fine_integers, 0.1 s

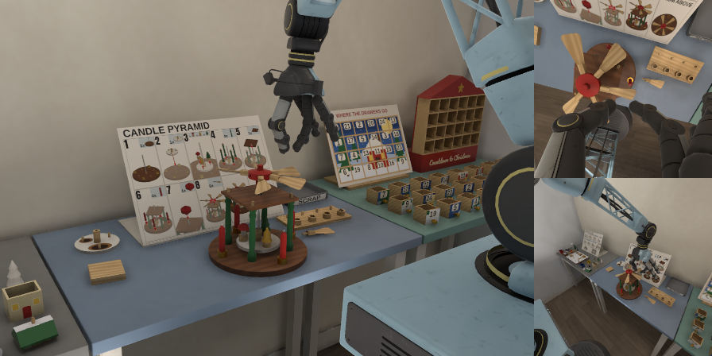R 700 -87 262, 1 8 -100, 19 -98 -8, 21, tips 0 -24 176, 30 124 157, 0 21 178, -30 124 157. Camera -199 604 534, 78 -54 -30, -56 -83 3
69988,-8654,26192,-30455,-2940,-284,2078,0,-2351,17552,3034,12443,15679,0,2057,17781,-3034,12432,15674

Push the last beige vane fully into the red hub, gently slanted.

70365,-10537,25852,-30701,3030,-438,2065,0,-2388,17542,3034,12448,15673,0,1985,17778,-3034,12406,15722
